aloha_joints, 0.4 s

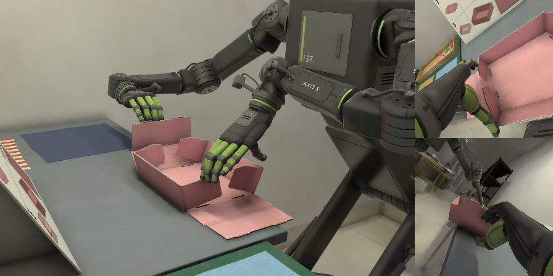R joints 26 46 -20 76 129 -85 -87, 445 -234 80, 3 68 -74, 3 73 68, 47, tips 15 15 124, 21 78 125, 4 78 126, -13 79 122, -27 81 110. L joints 65 34 -81 125 34 -99 91, 418 89 66, -3 -1 -100, -99 -14 3, 96, tips 15 36 107, 21 -131 107, 4 -130 108, -12 -131 104, -31 -125 83. Torso joints 372. Base. Camera 981 828 438, -53 -79 -31, -84 54 3
[1.129, 0.601, -1.417, 2.186, 0.596, -1.728, 1.587, 1.00, 0.015, 0.036, 0.107, 0.021, -0.131, 0.107, 0.004, -0.130, 0.108, -0.012, -0.131, 0.104, -0.031, -0.125, 0.083, 0.459, 0.805, -0.350, 1.323, 2.248, -1.484, -1.522, 0.49, 0.015, 0.015, 0.124, 0.021, 0.078, 0.125, 0.004, 0.078, 0.126, -0.013, 0.079, 0.122, -0.027, 0.081, 0.110, 0.372, 0.000, 0.000, 0.000]

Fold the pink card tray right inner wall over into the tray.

[1.102, 0.603, -1.435, 2.219, 0.567, -1.743, 1.614, 1.00, 0.014, 0.036, 0.106, 0.021, -0.128, 0.108, 0.004, -0.130, 0.108, -0.012, -0.131, 0.104, -0.030, -0.125, 0.084, 0.459, 0.804, -0.350, 1.323, 2.248, -1.484, -1.522, 0.49, 0.015, 0.015, 0.124, 0.021, 0.077, 0.126, 0.004, 0.078, 0.125, -0.013, 0.079, 0.122, -0.028, 0.081, 0.109, 0.372, 0.000, 0.000, 0.000]
